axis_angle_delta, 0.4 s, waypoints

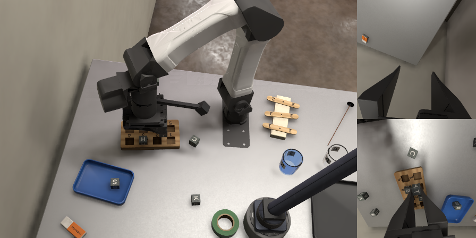R 247 -206 64, 0 -1 -100, -9 100 -1, 19. L 319 329 129, 57 -15 -81, 1 98 -18, 75. Camera 217 345 973, 0 -54 -84, -100 -4 3

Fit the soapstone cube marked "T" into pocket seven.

right position: 4.7 -1.9 -0.4; rotation: 0.16 -0.64 -0.75 0.9; gripper: 1.5
left position: 0.0 0.0 0.0
